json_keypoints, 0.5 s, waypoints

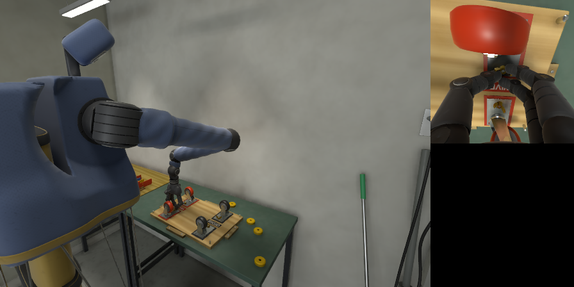R 581 141 47, 0 3 -100, -5 100 3, 0, tips 0 -13 173, 15 15 176, -15 3 173. Base. Camera -248 -880 826, 75 61 -26, 63 -78 -1
{"arm": {"points": [580.7, 137.0, 167.2, 581.1, 130.7, 46.9, 580.1, 150.6, 47.5], "thumb": [0.0, -12.6, 173.5], "index": [15.2, 14.6, 176.4], "middle": [-15.2, 3.3, 172.7]}, "base": [0.0, 0.0, 0.000]}

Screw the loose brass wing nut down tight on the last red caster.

{"arm": {"points": [578.6, 134.8, 166.6, 575.7, 127.0, 46.2, 582.9, 150.7, 47.1], "thumb": [0.0, -15.4, 175.5], "index": [15.2, 13.9, 177.1], "middle": [-15.2, 11.6, 177.3]}, "base": [0.1, 0.2, 0.000]}
